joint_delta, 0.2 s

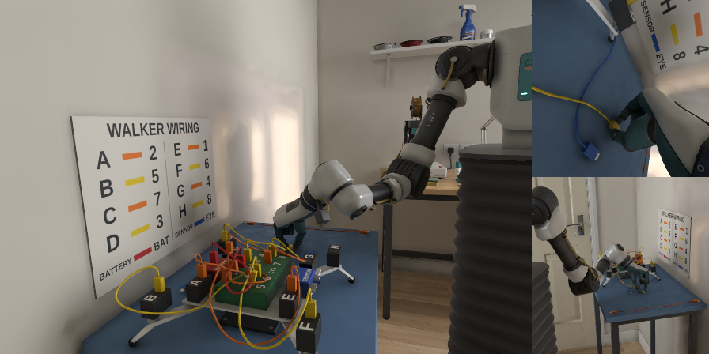R joints 19 15 76 -29 -90 47, 436 -468 15, -35 -20 -91, 49 -87 0, 1, tips 15 35 124, 16 58 126, 7 44 64, -10 41 57, -22 41 51. Torso joints 369. Base. Camera 1060 4 324, -74 -65 -16, -66 75 -4

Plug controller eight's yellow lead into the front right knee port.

R469506543515528452499t501506498i501492497m500501500r499502500l500500500 B500500500
